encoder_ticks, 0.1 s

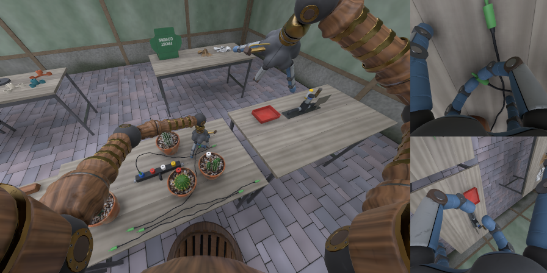R joints 52 92 -60 120 75 -99 98, 701 -223 619, 57 2 -82, 67 -58 46, 25, tips 0 -22 163, 144 0 159, 0 22 163, -144 0 159. L joints 21 65 -101 70 69 -72 112, 735 55 13, 0 0 -100, -54 -84 0, 7, tips 0 12 162, 116 0 177, -1 -15 162, -116 0 176. Torso joints 453. Base. Camera 114 1 893, 63 2 -77, 3 -100 0
2637,3100,1366,3411,2898,916,3160,25,0,-22,163,144,0,159,0,22,163,-144,0,159,2291,2790,903,2845,2834,1226,3322,7,0,12,162,116,0,177,-1,-15,162,-116,0,176,453,0,0,2048

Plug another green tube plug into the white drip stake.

2636,3100,1365,3409,2897,917,3159,26,0,-23,163,147,0,157,0,23,163,-147,0,157,2286,2785,903,2834,2833,1229,3317,0,0,6,158,115,0,177,0,-5,155,-116,0,176,453,0,0,2048
